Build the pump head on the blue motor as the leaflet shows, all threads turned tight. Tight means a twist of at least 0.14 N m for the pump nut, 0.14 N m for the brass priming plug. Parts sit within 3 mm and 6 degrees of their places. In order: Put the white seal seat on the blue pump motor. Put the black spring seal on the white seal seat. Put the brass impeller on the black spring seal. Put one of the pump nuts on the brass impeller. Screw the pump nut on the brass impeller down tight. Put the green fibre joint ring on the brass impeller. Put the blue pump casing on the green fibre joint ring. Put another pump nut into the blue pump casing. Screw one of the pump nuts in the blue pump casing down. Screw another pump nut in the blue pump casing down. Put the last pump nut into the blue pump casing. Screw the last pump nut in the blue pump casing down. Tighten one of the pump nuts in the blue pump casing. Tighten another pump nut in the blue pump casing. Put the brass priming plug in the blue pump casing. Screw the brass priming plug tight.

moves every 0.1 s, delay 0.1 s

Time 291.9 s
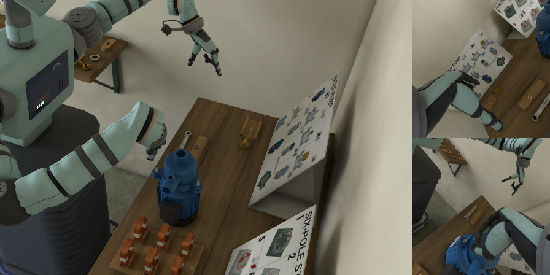C541 R481677433500600501521499598004t515526590i515548591m506537554e419658377 L509665515500600500411500546060t513510603i512411604m505463562e467634596

R499512502
R498510500
R498507500
R499504500
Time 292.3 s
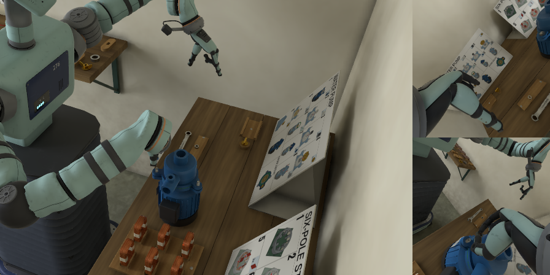C541 R481683434500600501516499599004t515526590i515548591m506537554e419662378 L509665515500600500411500546060t513510603i512411604m505463562e467634596

hold
hold
hold
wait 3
R499499499 L499498499
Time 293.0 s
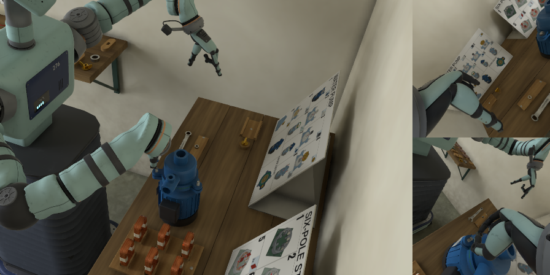C541 R481684434500600501516499599004t515526590i515548591m506537554e419662378 L509665515500600500411500546060t513510603i512411604m505463562e467634596

hold
hold
L498499500
hold
R499499500
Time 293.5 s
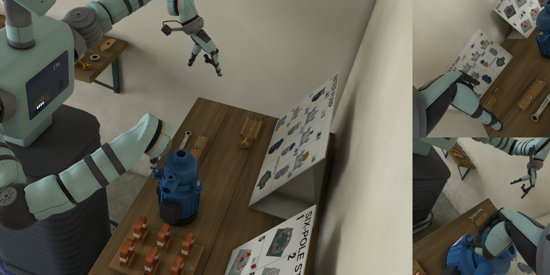C541 R481684434500600501516499599004t515526590i515548591m506537554e419662378 L509665514500600500411500546060t513510603i512411604m505463562e467634596

R499506499
R500513499501500501500
R500511500502500501500
R499506500501500500500
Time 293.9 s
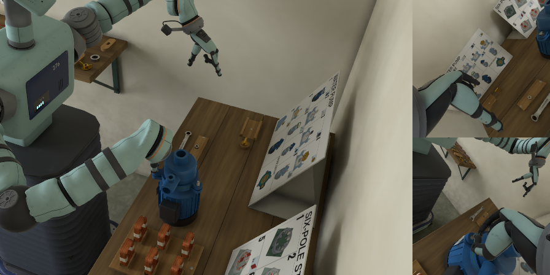C541 R481688434499600502516498599004t515526590i515548591m506537554e418665378 L509665514500600500411500546060t513510603i512411604m505463562e467634596

hold
hold
hold
R499500500
R499501500
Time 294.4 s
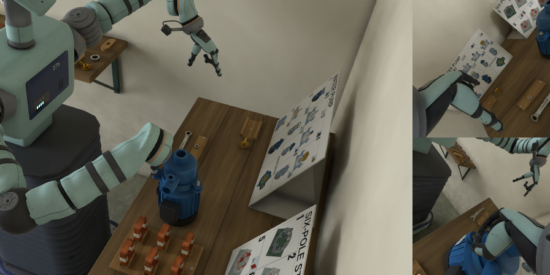C541 R481689434499600502516498599004t515526590i515548591m506537554e418665378 L509665515500600500411500546060t513510603i512411604m505463562e467634596

R499502500
R499503500
R499503500
R498503500
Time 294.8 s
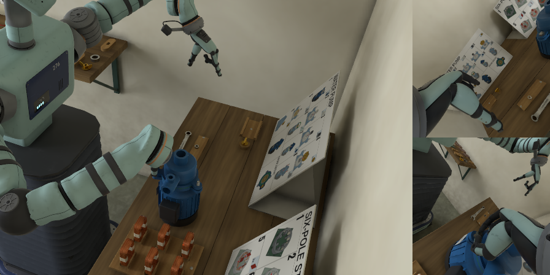C541 R481690434499600502516498599004t515526590i515548591m506537554e418666378 L509665514500600500411500546060t513510603i512411604m505463562e467634596

hold
R499500500
hold
hold
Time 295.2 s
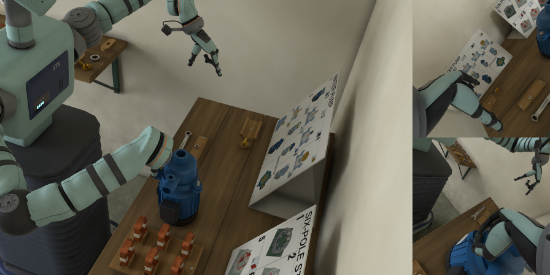C541 R481692434499600502516498599004t515526590i516548591m506537554e418667378 L509665515500600500411500546060t513510603i512411604m505463562e467634596

hold
Rt500502500i500498499
Rt501500500i500499500
Rt500499500i500501500
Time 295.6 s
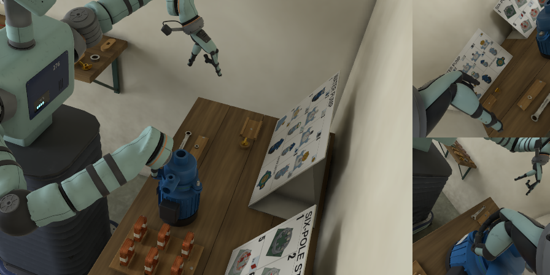C541 R481692434499600502516498599004t514526590i515548591m506537554e418667378 L509665515500600500411500546060t513510603i512411604m505463562e467634596

Rt500498500i500502500
Rt500497500i500502500
Rt500497500i500503500
Rt499493501i498510500m500499503
